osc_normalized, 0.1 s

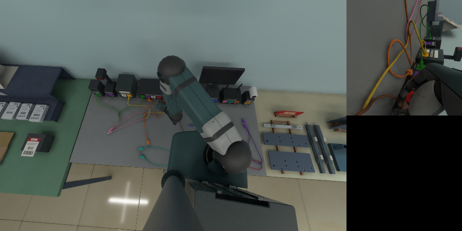R 417 314 27, 74 -2 -67, 2 100 -2, 15, tips 15 25 124, 15 69 125, 7 43 74. Base. Head 9 69. Camera -4 181 903, 36 5 -93, 15 -99 0

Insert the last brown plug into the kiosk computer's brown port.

[0.000, 0.000, 0.000, 0.000, 0.000, 0.000, 0.78, -0.001, 0.024, 0.000, 0.001, -0.029, 0.000, 0.000, 0.000, 0.000, 0.000, 0.000, 0.000, 0.000, 0.000]
